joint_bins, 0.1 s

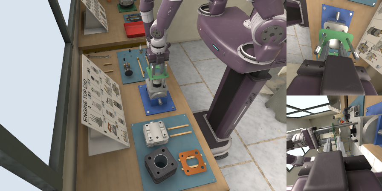R joints 21 83 9 99 -101 -88 80, 381 -78 191, 17 98 0, 0 0 -100, 20. L joints -30 35 25 98 0 21 120, 389 0 196, 0 0 -100, 100 0 0, 32. Torso joints 828. Base. Camera 587 657 787, -12 -65 -75, -98 21 -2

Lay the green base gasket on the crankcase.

124 128 129 129 132 127 127 54 128 128 128 128 128 128 128 96 128 128 128 128
